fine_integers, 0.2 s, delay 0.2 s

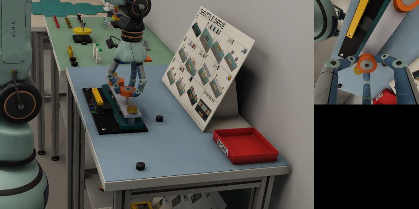R 279 42 102, -2 -1 -100, 100 -1 -2, 43, tips 0 -29 146, 26 15 146, -26 16 146. Base. Camera -57 -1230 639, 29 87 -40, 96 -29 8
27901,4156,10171,-22284,-22102,372,4339,0,-2872,14612,2559,1508,14582,-2639,1562,14594,0,0,0

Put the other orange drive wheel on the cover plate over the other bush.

27905,4153,9309,-22288,-22103,373,2879,0,-1338,14002,728,328,13777,-577,425,13694,-1,2,0
